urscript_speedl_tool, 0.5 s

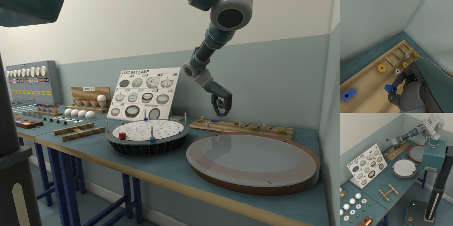R 207 181 807, 3 100 9, 95 0 -30, 3, tips 15 34 124, 16 60 125, 6 43 71, -10 40 63, -21 40 56. Base. Camera 249, -1 21 98, 100 5 0

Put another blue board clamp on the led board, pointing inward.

speedl(in_tool([-0.048, -0.074, -0.097, 0.12, 0.00, -1.08]), a=5)
rq_move(255)
set_thumb([0.000, 0.000, 0.000])
set_index([0.000, 0.000, 0.000])
set_middle([0.000, 0.000, -0.008])
set_ring([0.000, 0.002, -0.008])
set_little([-0.001, 0.001, -0.005])
set_base([0.000, 0.000, 0.000])
